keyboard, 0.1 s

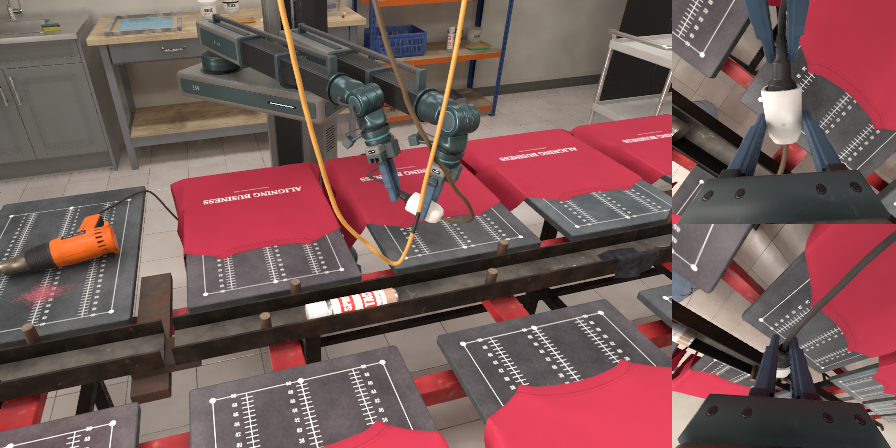R 136 610 1051, 31 93 -21, 54 0 84, 14. L 207 622 1002, -17 98 11, 52 -1 85, 49. Camera 741, -1 55 83, 100 2 0

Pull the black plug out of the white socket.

R> x14 L> x10
